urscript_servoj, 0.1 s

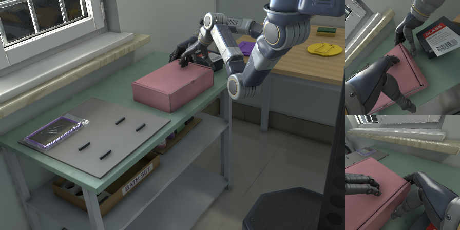R joints 14 53 -23 39 67 -68 -18, 655 -94 69, -23 60 -76, 93 36 0, 96, tips 15 -12 123, 21 107 124, 4 107 125, -13 107 121, -28 103 103. L joints -26 39 -10 80 -9 -91 28, 536 -40 97, -9 1 -100, -99 8 9, 96, tips 15 26 116, 21 -120 116, 4 -123 116, -12 -120 113, -28 -116 93. Torso joints 557. Base. Camera -271 1224 747, 53 -68 -51, -82 -57 -7
servoj([0.2494, 0.9250, -0.3953, 0.6798, 1.1693, -1.1876, -0.3151]) # right
rq_move(0) # right
set_thumb([0.015, -0.012, 0.123]) # right
set_index([0.021, 0.107, 0.124]) # right
set_middle([0.004, 0.107, 0.125]) # right
set_ring([-0.013, 0.107, 0.121]) # right
set_little([-0.028, 0.103, 0.103]) # right
servoj([-0.4474, 0.6850, -0.1765, 1.3988, -0.1623, -1.5864, 0.4943]) # left
rq_move(0) # left
set_thumb([0.015, 0.026, 0.116]) # left
set_index([0.021, -0.120, 0.116]) # left
set_middle([0.004, -0.123, 0.116]) # left
set_ring([-0.012, -0.120, 0.113]) # left
set_little([-0.028, -0.116, 0.093]) # left
set_torso([0.557])
set_base([0.000, 0.000, 0.0000])

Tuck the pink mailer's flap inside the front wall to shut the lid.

servoj([0.2489, 0.9270, -0.3949, 0.6773, 1.1698, -1.1873, -0.3158]) # right
rq_move(1) # right
set_thumb([0.015, -0.011, 0.124]) # right
set_index([0.021, 0.106, 0.124]) # right
set_ring([-0.013, 0.106, 0.122]) # right
set_little([-0.028, 0.104, 0.102]) # right
servoj([-0.4453, 0.7067, -0.1628, 1.3630, -0.1354, -1.6108, 0.4832]) # left
set_thumb([0.014, 0.026, 0.115]) # left
set_index([0.021, -0.119, 0.116]) # left
set_middle([0.004, -0.118, 0.118]) # left
set_base([0.000, 0.000, -0.0002])
